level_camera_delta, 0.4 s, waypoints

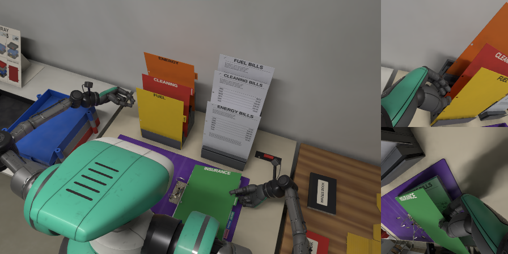R 194 1073 525, -99 12 1, 13 99 11, 0, tips 15 41 124, 20 53 125, 4 50 124, -10 40 62, -20 37 56. L -237 933 875, 87 43 -24, -25 -2 -97, 8, tips 15 -36 125, 23 -58 126, 7 -58 125, -10 -40 66, -21 -39 59. Base. Camera 1137, 2 78 62, 100 -2 0

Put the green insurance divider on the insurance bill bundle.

R505510497492509472501t500497500i500503500m500503500r500500500l500501500 L500500500t500500500i500500500m500501499r500500500l501500500 B500500500
